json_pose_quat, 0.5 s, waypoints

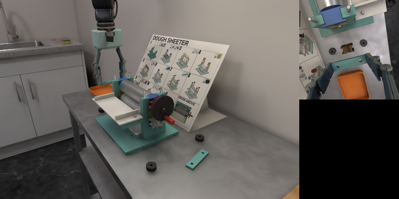R 475 356 926, 1 1 -100, -100 -1 -1, 83. Base. Camera 186 -389 1171, 49 78 -40, 84 -54 -2
{"arm": {"position": [0.475, 0.356, 0.926], "rotation": [0.006, -0.712, 0.702, 0.001], "gripper": 0.083}, "base": [0.000, 0.000, 0.000]}

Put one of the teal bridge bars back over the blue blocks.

{"arm": {"position": [0.478, 0.272, 1.000], "rotation": [-0.002, -0.713, 0.702, 0.001], "gripper": 0.074}}
